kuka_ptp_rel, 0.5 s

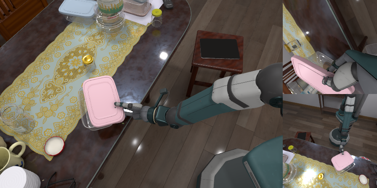R joints -57 42 108 -42 172, 443 579 76, 44 85 30, 26 20 -95, 0, tips 15 38 124, 21 50 125, 2 50 123. Torso joints 465. Camera 19 569 840, 50 -11 -86, -27 -96 -4

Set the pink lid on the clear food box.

PTP_REL {A1 0.23, A2 -1.41, A3 -0.93, A4 5.62, A5 -0.15}
